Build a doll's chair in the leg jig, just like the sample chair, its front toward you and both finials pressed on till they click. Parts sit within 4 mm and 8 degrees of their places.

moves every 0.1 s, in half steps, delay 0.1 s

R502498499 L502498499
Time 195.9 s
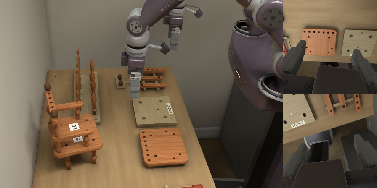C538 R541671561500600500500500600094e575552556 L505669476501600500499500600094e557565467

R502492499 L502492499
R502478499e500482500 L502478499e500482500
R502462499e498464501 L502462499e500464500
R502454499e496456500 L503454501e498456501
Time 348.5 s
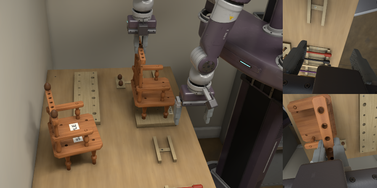C538 R507659518500600501401500486018e546546537 L552684456500600500599500514090e576561462

hold
R503498501
hold
hold
R500504500
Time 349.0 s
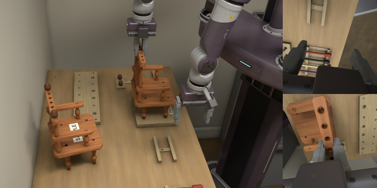C538 R507660517500600500401500486018e545547536 L552684456500600500599500514090e576561462

R500508500
R501508502
R501506502
R503504501
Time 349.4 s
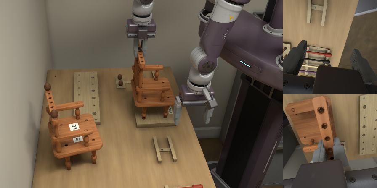C538 R506661517500600500401500486018e544547536 L552685456500600500599500514090e576561462

R502504499
R502506499
R503508501
R503508501
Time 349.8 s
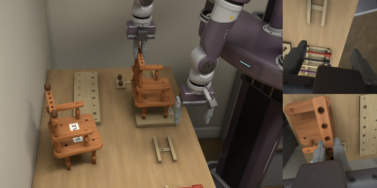C538 R506663517500600500401500486018e543548535 L552684456500600500599500514090e576561462

R503508501
R503510501
R503510501
R503510501
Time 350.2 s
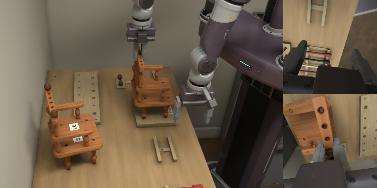C538 R506665517500600500401500486018e541550535 L552684456500600500599500514090e576561462

R503510501
R502508499
R502508499
R503510501
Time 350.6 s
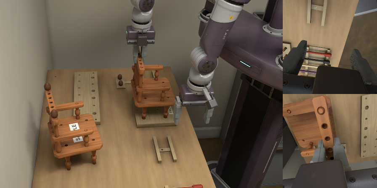C538 R506668517500600500401500486018e540551534 L552684456500600500599500514090e576561462

R503510501
hold
hold
hold
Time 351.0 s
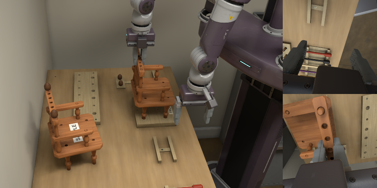C538 R506670517500600500401500486018e539552533 L552684456500600500599500514090e576561462

R503498501500500500517 L501498511500500500460
R503494501 L500500525500500500460
R501478502 L500500541500500500460
R501458502500500500507 L499500556500500500460
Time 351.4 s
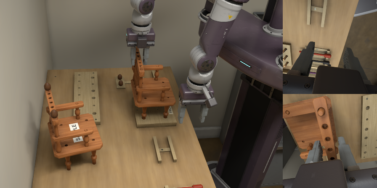C538 R506670517500600500401500486035e539552533 L552685458500600500599500514050e575561463

R500444509 L498500570500500500465
R497442520 L498502579
R487460551 L497502582
R477482579499500498500 L495502583
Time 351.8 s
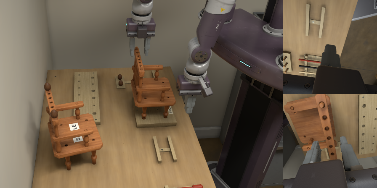C538 R506659519499600500401499486042e545546537 L551685471500600499599500514000e574561473

R469496602 L495502583
R465500611 L496502584
R467510610 L496502584
R470524599 L497502582503500501500
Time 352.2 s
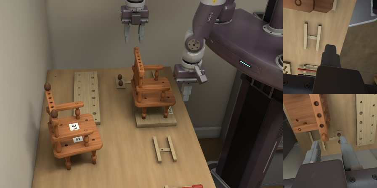C538 R500657539500600499401500486042e543545547 L549686489500600499599500514000e574563485

R474556576 L497502577503498501500
R478588551 L495504569
R483610532 L493508557
R484618525 L490510549
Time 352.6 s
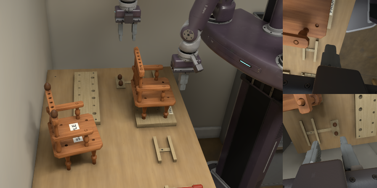C538 R494668555501600499401501486042e532553554 L548687504500600499599500515000e574565495

R488618523 L487514542
R489618522 L486516537
R488614520 L484520534
R489608517 L480522529
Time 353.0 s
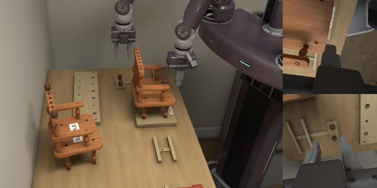C538 R490694561501600499401501486042e517572558 L545690514500600499599500515000e573569501

R492598514 L480522525
R496582509 L482520521
R499560503 L488516516
R502540499 L492510511
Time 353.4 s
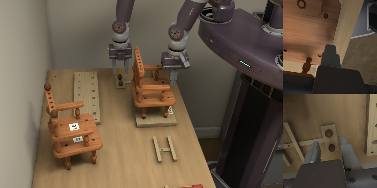C538 R488714564501600500401501486042e510590561 L541695519501600499599500515000e570575505

R503518498
hold
hold
hold
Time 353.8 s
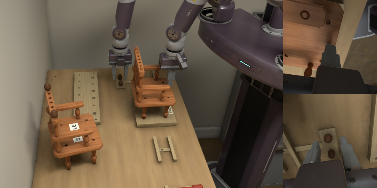C538 R488720564500600500401500486042e509595561 L539696521500600500599500515000e569577506

hold
hold
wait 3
R506516503 L503514498
R510534506 L503528496
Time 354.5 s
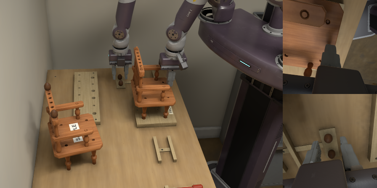C538 R488720564500600500401500486042e509595561 L539696521500600500599500515000e569577506

R507542505 L501528497
R504534503 L500518500
R503522501 L502512499
R503508498501500502460 L503508498
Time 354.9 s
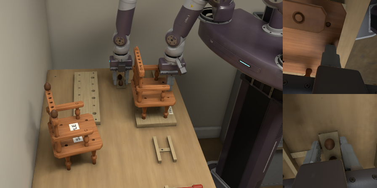C538 R489728565501600500401501486042e507602562 L539702521500600500599500515000e568581506

hold
R502498499 L503506498
hold
R502496499
R502476499
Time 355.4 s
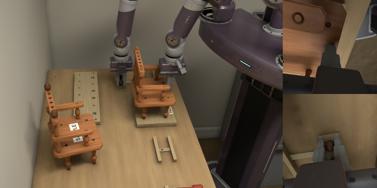C538 R489729565500600500401500486019e507604562 L539702521500600500599500515000e567582506

R503450501
R505420502
R512400500
R518384499
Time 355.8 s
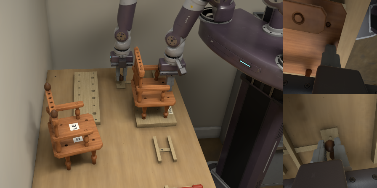C538 R490720565499600500401499486019e509595561 L539702521500600500599500515000e567582506

R522376499499500498500
R522372499
R519372497
R511372491
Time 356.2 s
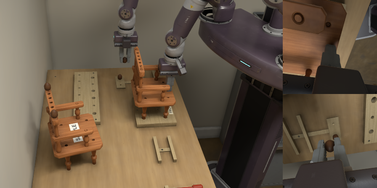C538 R493695565498600500401498485019e519571561 L539702521500600500599500515000e567582506

R507372484
R510376472
R513386457
R519414430
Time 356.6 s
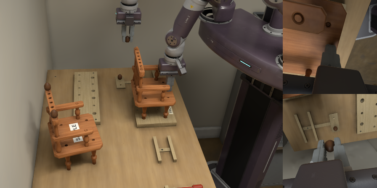C538 R495668562499600500401499486019e533552557 L539702521500600500599500515000e567582506

R524444402
R527476384
R531492375
R533500374
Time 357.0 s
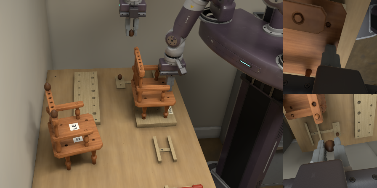C538 R499656544499600501401499486019e544544549 L539702521500600500599500515000e567582506

R532500372
R531500378
R530502385
R526502406
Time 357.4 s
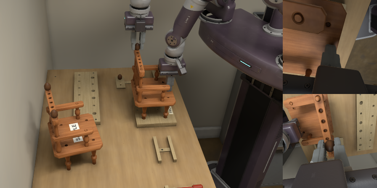C538 R505656518499600501401499486019e546545537 L539702521500600500599500515000e567582507

R519504428
R512512452
R507518471
R504512486
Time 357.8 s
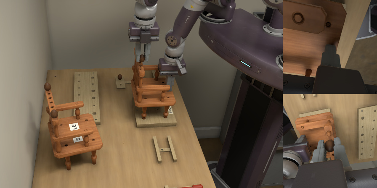C538 R508657502500600500401500486019e546547529 L539702521500600500599500515000e567582507

R503504494
hold
hold
hold
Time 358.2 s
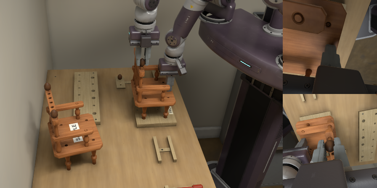C538 R509659500500600500401500486019e545549528 L539702521500600500599500515000e567582507

R503502501
R503508501
R503510501
R502510499
R502508499
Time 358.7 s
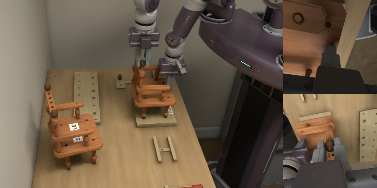C538 R509661501500600500401500486019e544549527 L539702521500600500599500515000e567582507

R502508499
R502510499
R502510499
R502510499
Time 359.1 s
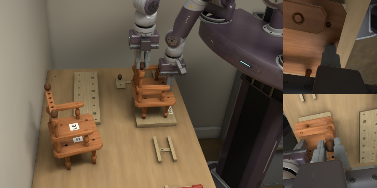C538 R509663501500600500401500486019e543551527 L539702521500600500599500515000e567582507

R502508499
R503512501
R503516501
hold
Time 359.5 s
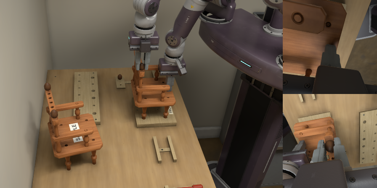C538 R509664500500600499401499486019e543551526 L539702521500600500599500515000e567582506

hold
R504510503
R504504503
R503502501
R503502501
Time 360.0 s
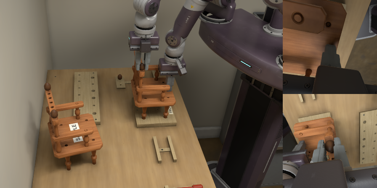C538 R509664501499600499401499486019e543551526 L539702521500600500599500515000e567582506

hold
hold
R502498499500500500500
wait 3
R502498499500500500517
hold
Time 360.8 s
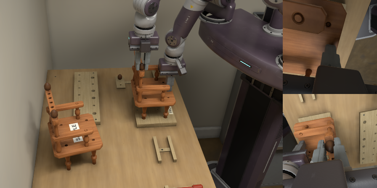C538 R509664501500600499401500486019e543551526 L539702521500600500599500515000e567582507

hold
hold
R503496501
R503478501502500499500
R504458503502500499505
